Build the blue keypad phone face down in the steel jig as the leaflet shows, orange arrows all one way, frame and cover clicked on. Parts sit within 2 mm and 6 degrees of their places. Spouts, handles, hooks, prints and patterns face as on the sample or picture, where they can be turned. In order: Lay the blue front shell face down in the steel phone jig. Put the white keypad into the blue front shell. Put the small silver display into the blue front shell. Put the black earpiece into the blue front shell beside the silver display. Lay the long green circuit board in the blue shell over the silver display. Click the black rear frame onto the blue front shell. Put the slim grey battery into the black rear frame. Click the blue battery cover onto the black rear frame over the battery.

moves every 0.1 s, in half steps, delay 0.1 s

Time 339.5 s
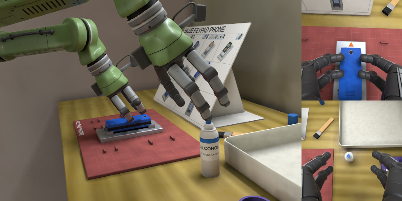C513 R518529384547587515530500405089t518447646i518552646m482552646r482447647e412481369 L485553452545588514530500405028t518522631i518478630m482477629r482521629e381494457

L498492502r500508505
L500484500m500495504r500508504
L500484500m500495502r500506502
Lm500498498r500499498
Lm500500496r500497496
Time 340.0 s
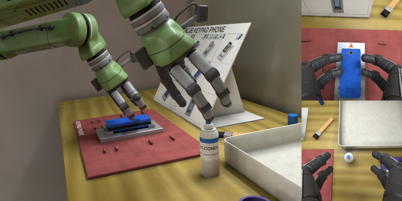C513 R519530384547587515530500405089t518447646i518552646m482552646r482447647e412481369 L485551452545588515531500405034t518525631i518475631m482474635r482529635e381494457

hold
Lr500498498
Lm500500499
L498498502
L498490502
L495478505t500503500i500497500m500497500r500503500
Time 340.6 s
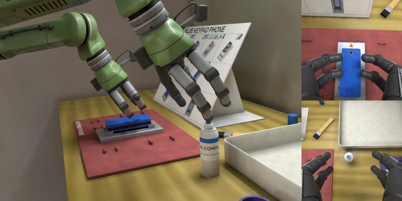C513 R519530384547587515530500405089t518447646i518552646m482552646r482447647e412481369 L485550452545588515531500405034t518525631i518475631m482475631r482525631e380494457

L489456524t500508502i500491503m500491503r500508503
L479436551t500511507i500486510m500486510r500514510e481496510
Re502494500 L468426585t500515514i500483515m500484515r500516515e470498514
L456430613t500517513i500487511m500487511r500513511
L451446627t500514508i500486506m500486506r500514506
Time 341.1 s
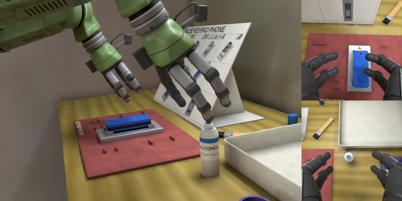C513 R519530383547587515530500405089t518447646i518552646m482552646r482447647e412481369 L481538462546588515530500405060t518537638i518461640m482461640r482539640e376493460

L451466629i500491502m500491502
L451484625
L456494613t500503500
L469500581
L482500545
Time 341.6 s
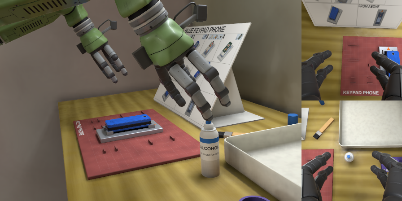C513 R519529384547587515530500405089t518447646i518552646m482552646r482447647e412480369 L468529495546588514530499405088t518551647i518448646m482448646r482552646e369491462

L492500521
hold
hold
hold
hold
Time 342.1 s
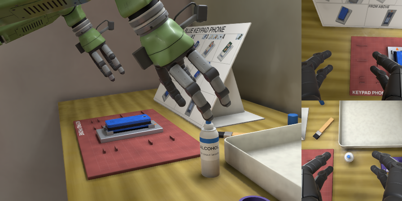C513 R519530384547587515530500405089t518447646i518552646m482552646r482447647e412480369 L466529502545588515531500405090t518553647i518447646m482448646r482553646e369491462

hold
hold
hold
hold
hold
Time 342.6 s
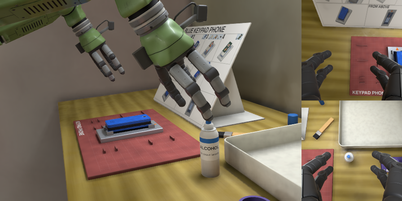C513 R519530384547587515530500405089t518447646i518552646m482552646r482447647e412480369 L466529502545588515531500405090t518553647i518447646m482448646r482553646e369491462

hold
hold
hold
hold
hold
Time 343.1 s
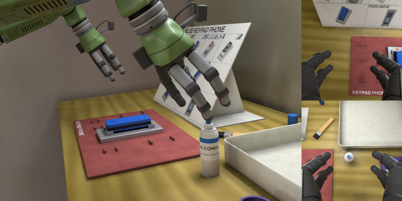C513 R519530384547587515530500405089t518447646i518552646m482552646r482447647e412480369 L466529502545588515531500405090t518553647i518447646m482448646r482553646e369491462

done
